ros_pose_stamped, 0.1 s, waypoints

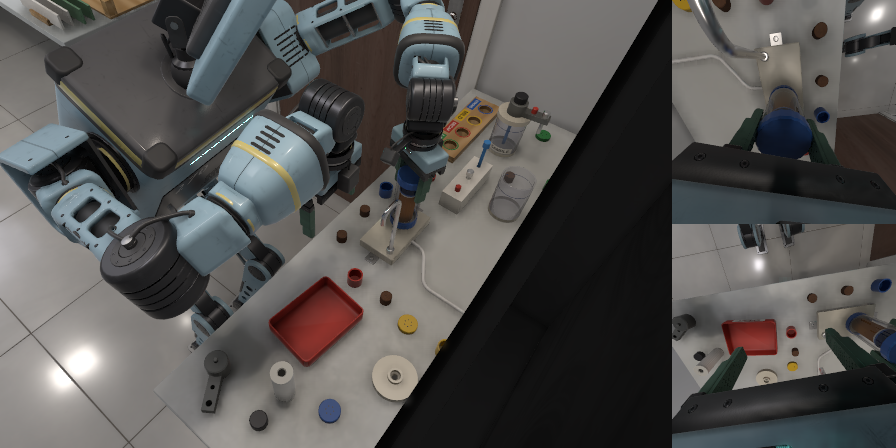R 432 -9 199, 0 0 -100, 0 100 0, 110. L 498 177 135, -1 0 -100, -91 42 1, 57. Base. Camera 728 -444 821, -34 52 -78, 82 57 2
right_pose: {position: {x: 0.4316, y: -0.0094, z: 0.1989}, orientation: {x: 0.000, y: 1.000, z: -0.001, w: 0.002}}
right_gripper: {position: 0.1100}
left_pose: {position: {x: 0.4978, y: 0.1769, z: 0.1346}, orientation: {x: 0.538, y: -0.843, z: -0.001, w: 0.003}}
left_gripper: {position: 0.0570}
base: {forward: 0.0000, left: 0.0000, turn_left: 0.000}

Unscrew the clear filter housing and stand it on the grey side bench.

right_pose: {position: {x: 0.4322, y: -0.0090, z: 0.1983}, orientation: {x: 0.000, y: 1.000, z: 0.000, w: 0.000}}
left_pose: {position: {x: 0.4982, y: 0.1759, z: 0.1352}, orientation: {x: 0.647, y: -0.763, z: -0.001, w: 0.003}}
left_gripper: {position: 0.0472}
base: {forward: 0.0003, left: 0.0000, turn_left: 0.000}
